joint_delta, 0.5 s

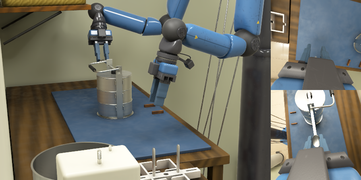R joints 15 13 96 38 -111 -93, 505 -195 194, 5 58 -81, 100 0 6, 26. L joints 16 -3 112 4 -94 -15, 454 304 145, 26 0 -97, 0 -100 0, 36. Torso joints 843. Base. Camera 905 1519 523, -29 -92 -26, -95 30 -1

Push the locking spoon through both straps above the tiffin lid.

R426495508499524573474 B500500500
